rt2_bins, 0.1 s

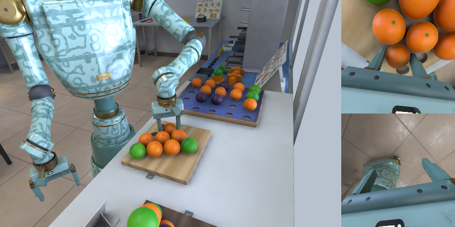R 360 -283 767, 0 0 -100, 0 -100 0, 110. L 417 146 887, 0 0 -100, -36 -93 0, 58. Base. Camera 1024 -159 1385, -75 39 -53, 49 87 -6

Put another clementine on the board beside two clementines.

0 128 128 128 128 128 128 0 128 128 128 128 128 128 97 128 128 128
